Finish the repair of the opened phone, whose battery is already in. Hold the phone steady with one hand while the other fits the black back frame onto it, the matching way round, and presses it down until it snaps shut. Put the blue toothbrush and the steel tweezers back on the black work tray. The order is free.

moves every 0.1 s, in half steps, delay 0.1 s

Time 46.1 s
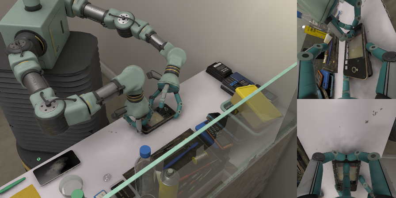C544 R492722443508600494488507599012t500489634i509504633m481511633e429667408 L515715459476542413422545544103t500562646i550471647m450470646e474678554

Rt500502498i498500498
Rt500503496i496498496m505497497
Rt500503496i495497495m507496496
hold
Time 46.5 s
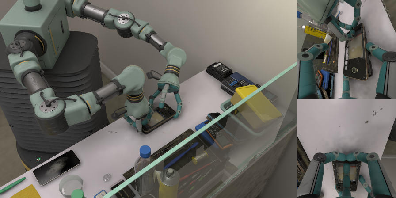C544 R492722443508600494488507599010t500491633i507503633m481511633e429667408 L515715459476542413422545543103t500562646i550471647m450470646e474678554

R499492501t500503498i496499497m505497498
R499486501501500499500
R499478501507498496500
R497474500515496490500e473496485
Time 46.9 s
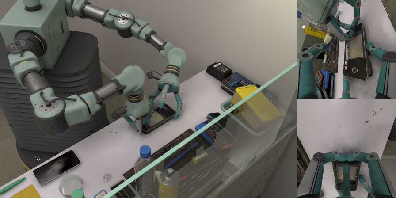C544 R492722443508600494488506599010t500491633i507503633m481511633e429667408 L515715459476542413422545543103t500562646i550471647m450470646e474678554

R497472497521494487500e466500481
R498472496524492484500
R498472496524492484500
R498474496521492487500
